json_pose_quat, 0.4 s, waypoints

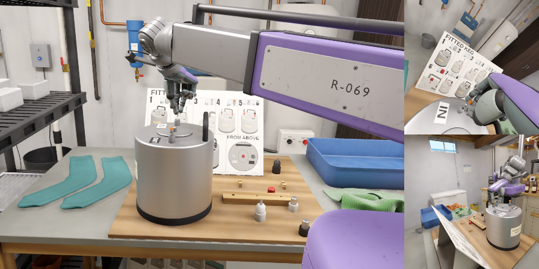R 618 457 276, 6 -2 -100, 95 -32 6, 0, tips 15 41 121, 23 60 122, 6 53 122, -8 29 68, -17 31 60. Base. Camera -218 324 490, 94 7 -32, 8 -100 3
{"arm": {"position": [0.618, 0.457, 0.276], "rotation": [0.024, 0.812, 0.583, 0.017], "gripper": 0.000, "thumb": [0.015, 0.041, 0.121], "index": [0.023, 0.060, 0.122], "middle": [0.006, 0.053, 0.122], "ring": [-0.008, 0.029, 0.068], "little": [-0.017, 0.031, 0.060]}, "base": [0.000, 0.000, 0.000]}

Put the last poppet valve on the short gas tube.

{"arm": {"position": [0.615, 0.456, 0.275], "rotation": [-0.003, 0.812, 0.583, 0.024], "thumb": [0.016, 0.045, 0.121], "index": [0.023, 0.057, 0.121], "ring": [-0.008, 0.030, 0.068], "little": [-0.017, 0.031, 0.062]}, "base": [0.000, -0.001, 0.000]}
